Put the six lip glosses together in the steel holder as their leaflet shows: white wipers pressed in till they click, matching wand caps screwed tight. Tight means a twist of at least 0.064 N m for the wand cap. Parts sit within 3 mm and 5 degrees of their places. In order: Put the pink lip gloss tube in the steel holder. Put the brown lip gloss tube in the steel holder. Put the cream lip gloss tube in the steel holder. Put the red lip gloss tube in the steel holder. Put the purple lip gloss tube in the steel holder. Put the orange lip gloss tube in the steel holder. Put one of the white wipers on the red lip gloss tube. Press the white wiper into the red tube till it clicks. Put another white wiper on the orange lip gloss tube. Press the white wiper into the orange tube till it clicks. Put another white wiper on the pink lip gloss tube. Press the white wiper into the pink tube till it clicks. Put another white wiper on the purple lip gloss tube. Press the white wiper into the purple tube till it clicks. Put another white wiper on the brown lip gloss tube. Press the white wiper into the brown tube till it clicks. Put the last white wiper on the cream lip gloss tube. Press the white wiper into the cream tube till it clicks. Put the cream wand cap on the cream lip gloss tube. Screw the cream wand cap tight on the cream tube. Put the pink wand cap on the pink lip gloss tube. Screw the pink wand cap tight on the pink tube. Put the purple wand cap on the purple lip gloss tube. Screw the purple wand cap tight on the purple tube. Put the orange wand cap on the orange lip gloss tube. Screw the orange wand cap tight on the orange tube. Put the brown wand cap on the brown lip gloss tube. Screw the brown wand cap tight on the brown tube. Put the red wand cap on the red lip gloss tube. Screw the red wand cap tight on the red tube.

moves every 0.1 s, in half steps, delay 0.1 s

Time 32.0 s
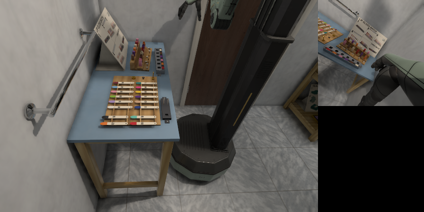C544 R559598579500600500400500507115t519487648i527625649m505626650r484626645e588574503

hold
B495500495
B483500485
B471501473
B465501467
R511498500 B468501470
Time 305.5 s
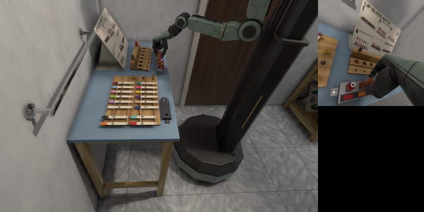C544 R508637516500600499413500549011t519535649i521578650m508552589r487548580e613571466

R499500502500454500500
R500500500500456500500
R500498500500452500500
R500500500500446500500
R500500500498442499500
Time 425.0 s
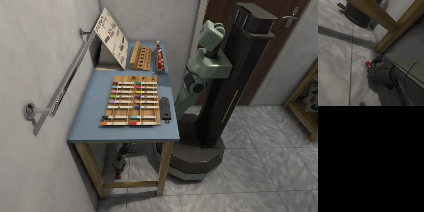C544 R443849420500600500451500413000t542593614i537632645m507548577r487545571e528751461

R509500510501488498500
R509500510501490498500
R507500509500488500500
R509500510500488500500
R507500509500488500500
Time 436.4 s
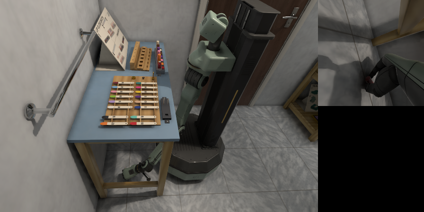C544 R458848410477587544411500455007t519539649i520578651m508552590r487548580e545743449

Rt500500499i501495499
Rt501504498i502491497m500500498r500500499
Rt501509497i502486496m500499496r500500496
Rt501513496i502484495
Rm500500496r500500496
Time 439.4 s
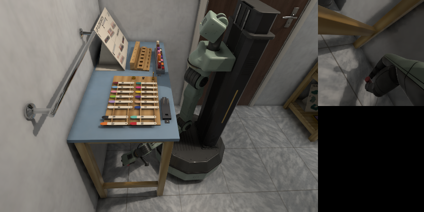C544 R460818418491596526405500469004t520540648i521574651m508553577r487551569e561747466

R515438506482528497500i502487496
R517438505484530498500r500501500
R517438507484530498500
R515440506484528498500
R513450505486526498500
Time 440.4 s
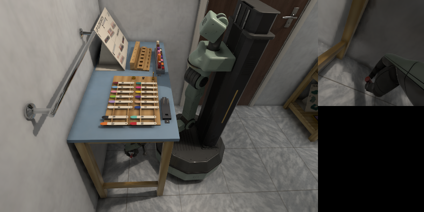C544 R467791420500600500401500511005t520540648i521573650m509554576r487552568e567747470

Rm500500501r500499501
Rm500499502 B494500496
Ri501493498r500499502 B483500489
B472500481
B462501474
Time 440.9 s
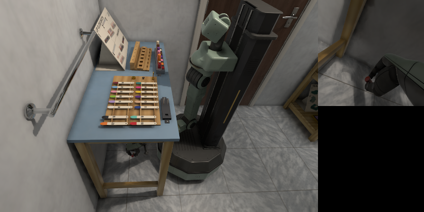C544 R471791423500600500401500513005t520540649i521574651m509553578r487551569e570747470

R499500502 B454501468
B449502465
B446502463
B445502464
B447502466
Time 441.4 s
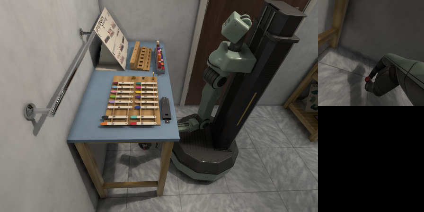C544 R493791439500600500403500525005t520540649i521574651m509553578r487551570e596747473

B452502468
B460501474
R500500500 B469501481
B480500487
B491500494
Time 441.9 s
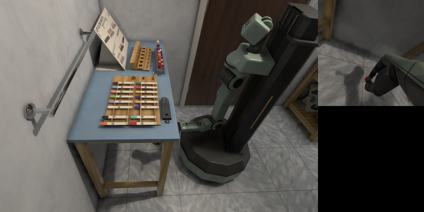C544 R513791449500600500407500535005t520540649i521574651m509553578r487551570e621747472

hold
hold
R501500498
hold
R500500500
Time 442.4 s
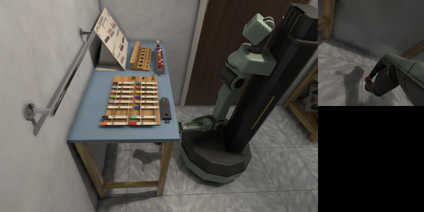C544 R514791449500600500407500536005t520540649i521574651m509553578r487551570e623747472

hold
hold
R505498483500496500500
R512498462500490500500
R519496439500484500500
R523494419500478500500t500508497m500500501
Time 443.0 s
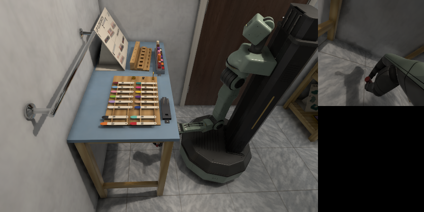C544 R516791444500600500405500531005t520540649i521574651m509553578r487551570e624747472

R529492410500476500500
R533492410498476499500t501509497i501492498m500501500r500500499
R539494412498476499500t501510497i501491497m500501499
R544494415498478499500t501511497i501489497m500501498r500501498
R552494418496478498500t501512497i502488497
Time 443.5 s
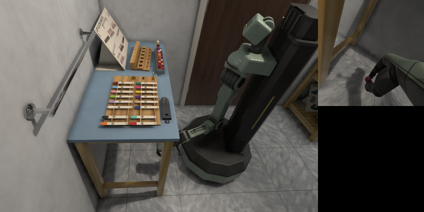C544 R525789419499600501400499509004t520541648i521574650m509554578r487551569e623747473

R557494422496480498500t501513496i502487496
R562494429499480497500
R567494433499480497500m500500499
R573496435498482499500
R574496438498484499500
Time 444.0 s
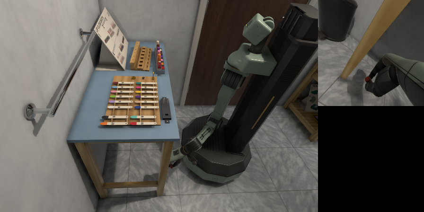C544 R542788399499600501400499491004t520541648i521574650m509554576r487552568e622747474

R573494439499484497500
R570494441499484497500
R556496454499488497500
R537498468499492497500
R520498482499494497500
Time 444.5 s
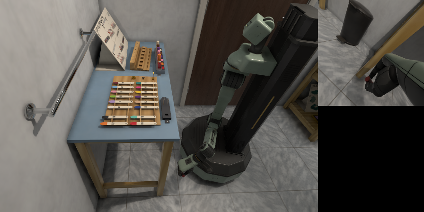C544 R560786384499600501402499478004t520541648i521574650m509554576r487552568e621747473

Rt501511497i501490497
Rt501510497
Rt501506499i501495499
Rm500499501r500499501
R500496500m500499502
R500490500r500499502e500490500
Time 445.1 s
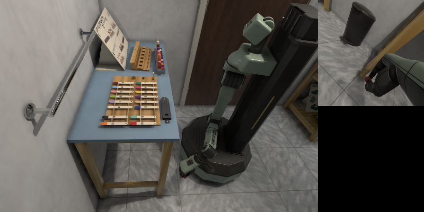C544 R562786383500600500403500476005t520540649i521575651m509554576r487552568e621747473

R500482500e500480500
R500476500e501472503
R500470500e500468500
R500462500e500464500
R500456500e500462500
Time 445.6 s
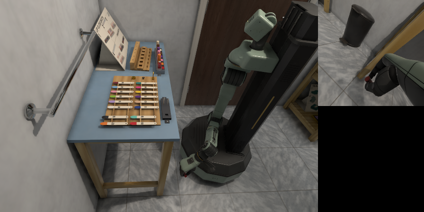C544 R562781383500600500403500476004t520541649i521575651m509553577r487551570e621741473

R500452500e501460498
R500452500e499460497
R500458500e500460500
R500460500e500460500
R500460500e500460500
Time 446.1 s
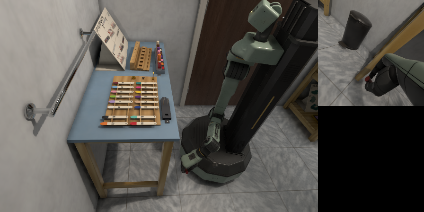C544 R562768383500600500403500476004t520541649i521575651m509553577r487551570e620730473

R500462500e500460500
R500462500e500460500
R500458500e500460500
R500460500e500460500
R500460500e500460500
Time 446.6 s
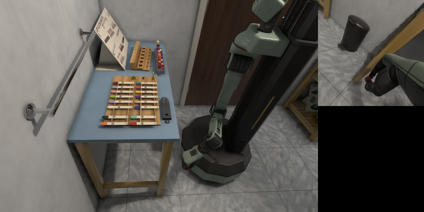C544 R562756383500600500403500476004t520541649i521575651m509553577r487551570e620719473

R500460500e500460500
R500462500e500460500
R500460500e500460500
R500458500e500460500
R500460500e500460500
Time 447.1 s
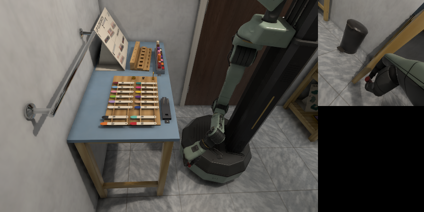C544 R562745383500600500403500476004t520541649i521575651m509553577r487551570e620708473

R500462500e500460500
R500460500e500460500
R500460500e500460500
R500462500e500460500
R500460500e500460500
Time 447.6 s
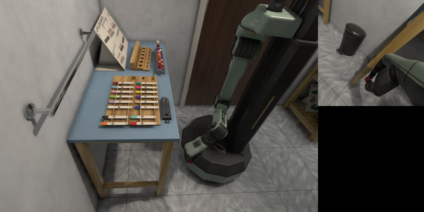C544 R562734383500600500403500476004t520541649i521575651m509553577r487551570e620696472

R500458500e500460500
R500460500e500460500
R500462500e500460500
R500460500e500460500
R500460500e500460500
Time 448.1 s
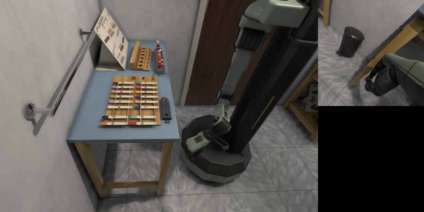C544 R562723383500600500403500476004t520541649i521575651m509553577r487551570e620685473

R500460500e500460500
R500458500e500460500
R500460500e500460500
R500460500e500460500
R500462500e500460500
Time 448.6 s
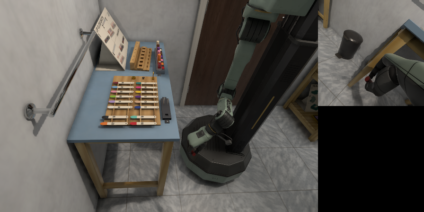C544 R562712383500600500403500476004t520541649i521575651m509553577r487551570e620674472

R500460500e500460500
R500462500e501460503
R500468500e501460503
R500476500e501464503
R500482500e501476503
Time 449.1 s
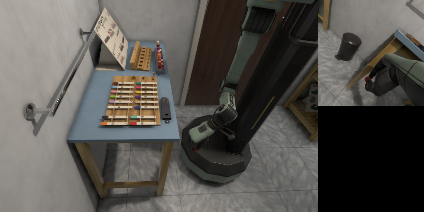C544 R562701383500600500403500476004t520541649i521575651m509553577r487551570e620663473

R500490500e501490503
hold
hold
R500496500
R500492500
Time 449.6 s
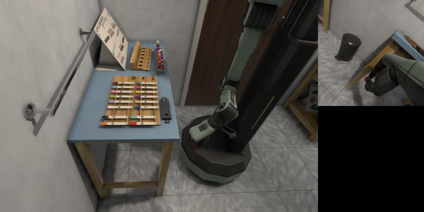C544 R562699383500600500403500476004t520541649i521575651m509553577r487551570e621659473

R500486500e500488500
R500480500e501476503
R500474500e501470503
R500468500e500466500
R500460500e500462500
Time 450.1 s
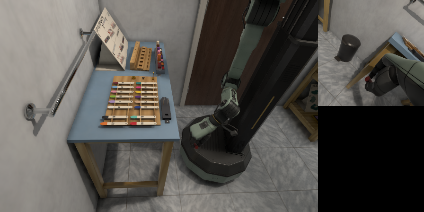C544 R562694383500600500403500476004t520541649i521575651m509553577r487551570e621655473

R500454500e500460500
R500448500e500460500
R500452500e500460500
R500456500e500460500
R500460500e500460500
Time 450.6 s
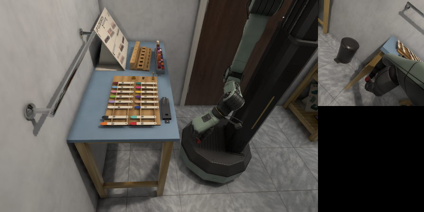C544 R562681383500600500403500476004t520541649i521575651m509553577r487551570e620644473

R500460500e500460500
R500460500e500460500
R500462500e500460500
R500460500e500460500
R500460500e500460500
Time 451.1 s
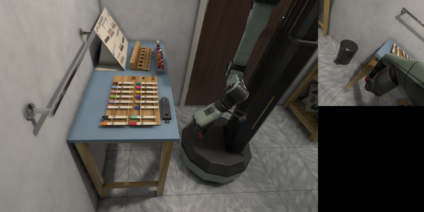C544 R562670383500600500403500476004t520541649i521575651m509553577r487551570e620633472

R500458500e500460500
R500460500e500460500
R500462500e500460500
R500460500e500460500
R500458500e500460500
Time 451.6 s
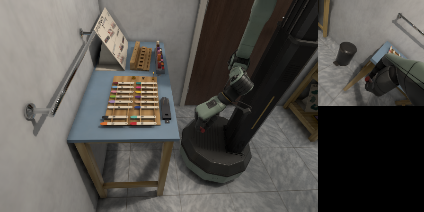C544 R562658383500600500403500476004t520541649i521575651m509553577r487551570e620622472

R500460500e500460500
R500462500e500460500
R500460500e500460500
R500460500e500460500
R500458500e500460500
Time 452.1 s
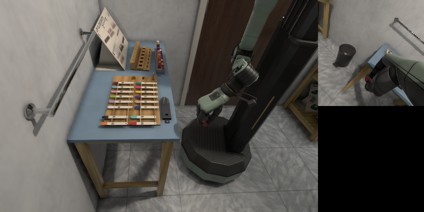C544 R562647383500600500403500476004t520541649i521575651m509553577r487551570e620610472

R500460500e500460500
R500460500e500460500
R500460500e500460500
R500458500e500460500
R500460500e500460500
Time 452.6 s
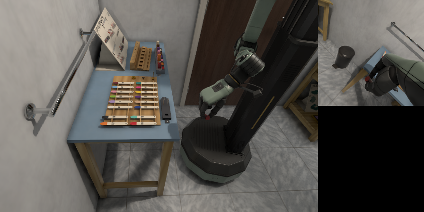C544 R562636383500600500403500476004t520541649i521575651m509553577r487551570e620599472

R500462500e501460503
R500462500e501460503
R500460500e500460500
R500460500e500460500
R500458500e500460500
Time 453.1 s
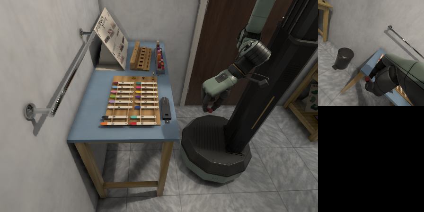C544 R562625383500600500403500476004t520541649i521575651m509553577r487551570e620588472

R500460500e500460500
R500464500e501460503
R500468500e501460503
R500474500e501464503
R499482502e501476503
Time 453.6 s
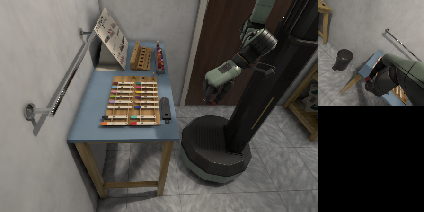C544 R562615383500600500403500476004t520541649i521575651m509553577r487551570e620577473

R499490502e501488503
hold
hold
R486496514
R465494531
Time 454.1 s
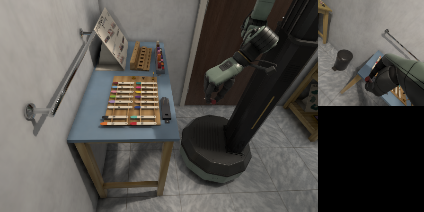C544 R561613383500600500403500476004t520541649i521575651m509553577r487551570e621573473

R445496549500502500500
R431496560t500508498i501492498
R425494566499504502500t500509497i501491497r500501499
R424492568t500510497i501489497m500501499r500501498
R426494569t501511496i502488497
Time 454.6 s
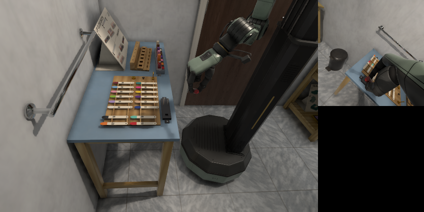C544 R544612398500600500402500478004t520541649i521574650m509553577r487551569e623573476

R424494568500502500500t501513496i502487497
R424494568500504500500i502487496
R423494570501504503500m500500499
R427496571499504502500
R430496575497504501500
